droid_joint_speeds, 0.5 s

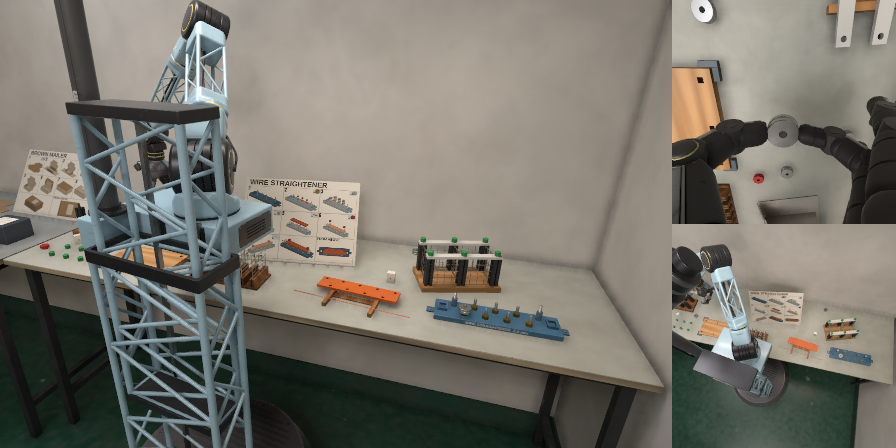R joints -31 43 34 109 -37 39 83, 402 534 146, 1 1 -100, 100 9 1, 29, tips 0 -28 158, 30 99 175, 0 24 160, -30 96 176. Torso joints 576. Base. Camera -694 -687 653, 85 38 -36, 41 -91 2

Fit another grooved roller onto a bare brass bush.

[0.40, -0.41, 0.26, 0.23, 0.26, 0.16, -0.30, 0.91, 0.000, 0.000, 0.000, 0.000, 0.000, 0.000, 0.000, 0.000, 0.000, 0.000, 0.000, 0.000, 0.000, 0.000, 0.000, 0.000]
